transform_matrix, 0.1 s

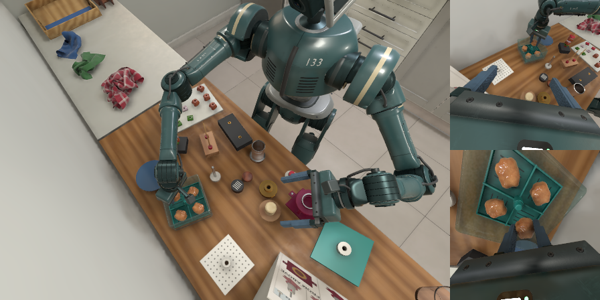R 617 -148 69, 11 -12 -99, 98 16 9, 34. L 479 188 268, 43 -71 -56, -88 -46 -10, 110. Base. Camera 688 193 866, -35 -33 -88, -58 81 -7
right matrix: -0.151 0.982 0.109 0.617 0.979 0.164 -0.119 -0.148 -0.135 0.089 -0.987 0.069; gripper: 0.034
left matrix: 0.190 -0.882 0.431 0.479 -0.535 -0.461 -0.708 0.188 0.823 -0.096 -0.560 0.268; gripper: 0.110
base: 0.000 0.000 0.000

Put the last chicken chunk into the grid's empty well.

right matrix: -0.153 0.982 0.111 0.618 0.979 0.166 -0.119 -0.150 -0.135 0.090 -0.987 0.046; gripper: 0.031
